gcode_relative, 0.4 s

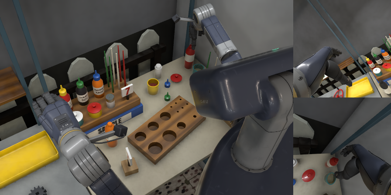R 506 -692 172, -1 1 -100, 55 -84 -1, 66, tips 15 7 125, 24 87 125, 6 87 125, -10 40 66, -21 39 60. L 498 42 394, 60 -22 -77, -72 26 -64, 96, tips 15 12 123, 21 -106 124, 4 -106 125, -13 -107 122, -28 -104 102. Base. Camera 2 336 1070, 39 -54 -75, -81 -59 0

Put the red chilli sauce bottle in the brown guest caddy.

T1 G91 G1 X5.5 Y-7.6 Z-16.8 A0.0 B0.1 C-2.1 S65.8
T2 G91 G1 X-0.1 Y-0.2 Z0.1
